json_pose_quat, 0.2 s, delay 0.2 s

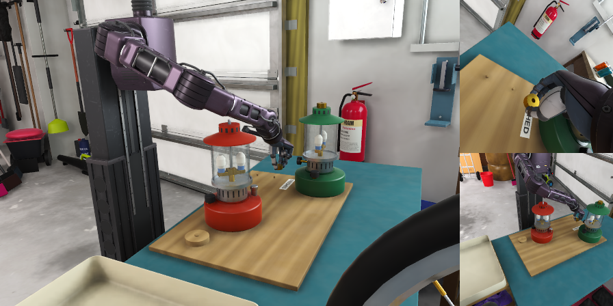R 463 128 895, 0 0 -100, 24 97 0, 19, tips 12 22 104, 20 55 106, 5 53 105, -8 35 48, -18 34 43. Base. Camera 870 -968 1281, -46 84 -28, 88 47 -4
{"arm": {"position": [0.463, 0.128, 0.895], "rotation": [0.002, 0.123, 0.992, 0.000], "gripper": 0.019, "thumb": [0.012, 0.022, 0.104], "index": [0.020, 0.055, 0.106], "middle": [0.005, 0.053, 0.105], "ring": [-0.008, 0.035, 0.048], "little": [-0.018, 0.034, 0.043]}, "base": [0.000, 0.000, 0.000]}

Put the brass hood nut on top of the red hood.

{"arm": {"position": [0.459, 0.069, 0.976], "rotation": [0.002, -0.007, 1.000, -0.002], "gripper": 0.004, "thumb": [0.014, 0.040, 0.099], "index": [0.019, 0.045, 0.103], "middle": [0.005, 0.046, 0.102], "ring": [-0.009, 0.036, 0.046]}}
